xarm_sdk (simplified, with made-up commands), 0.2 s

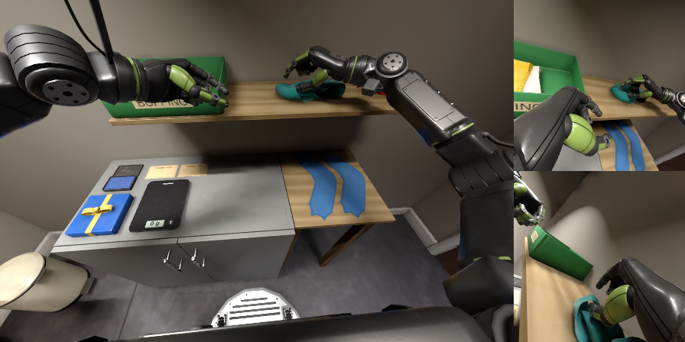R 608 -148 1188, 36 67 -65, 31 57 76, 15, tips 15 26 124, 15 69 126, 6 43 74, -10 40 66, -22 39 60. L 451 36 1224, 1 -86 -51, -100 -1 -1, 20, tips 15 -23 124, 15 -72 126, 6 -44 74, -10 -40 66, -21 -39 60. Base. Camera 102 -7 1380, 66 -5 -75, -8 -100 0
right.set_servo_cartesian([607.7, -148.0, 1187.6, 130.3, -0.2, 151.7])
right.set_gripper_position(135)
right.move_thumb(15.1, 25.8, 124.0)
right.move_index(15.2, 68.9, 125.7)
right.move_middle(6.3, 43.2, 74.0)
right.move_ring(-9.8, 40.0, 66.1)
right.move_little(-21.5, 39.3, 59.6)
left.set_servo_cartesian([451.2, 35.7, 1224.0, -179.3, -59.6, -90.1])
left.set_gripper_position(178)
left.move_thumb(15.0, -22.5, 124.4)
left.move_index(15.2, -71.7, 125.6)
left.move_middle(6.5, -43.5, 74.2)
left.move_ring(-9.8, -40.5, 65.7)
left.move_little(-21.0, -38.7, 60.0)
base.move(0.0, 0.0, 0.0)

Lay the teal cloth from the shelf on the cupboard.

right.set_servo_cartesian([611.4, -145.5, 1187.3, 130.4, -0.2, 151.7])
right.set_gripper_position(131)
right.move_thumb(15.2, 25.6, 124.0)
right.move_index(15.0, 68.6, 125.7)
right.move_middle(6.3, 43.3, 74.5)
right.move_ring(-9.9, 40.1, 66.4)
right.move_little(-21.3, 39.3, 59.3)
left.set_servo_cartesian([451.1, 35.5, 1224.1, -179.3, -59.6, -90.1])
left.set_gripper_position(180)
left.move_thumb(14.9, -22.6, 124.4)
left.move_index(15.0, -72.1, 125.5)
left.move_middle(6.4, -43.7, 74.5)
left.move_ring(-9.9, -40.6, 65.5)
left.move_little(-20.7, -38.6, 60.0)
base.move(0.0, 0.1, 0.0)
